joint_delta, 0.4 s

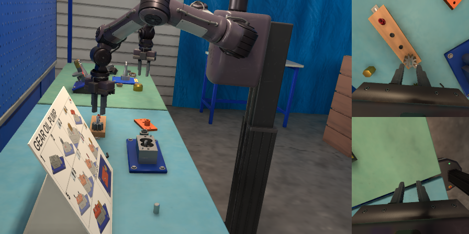R joints 135 70 -139 111 -79 11 -136, 423 -377 1003, 0 0 -100, -99 15 0, 29. L joints 108 18 -127 83 -61 21 34, 548 119 940, 0 0 -100, -87 50 0, 30. Torso joints 764. Base. Camera 303 1373 1343, -4 -95 -30, -99 1 11

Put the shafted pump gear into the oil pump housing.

R499499500499501500500500 L477495495485513487497500 B500500500
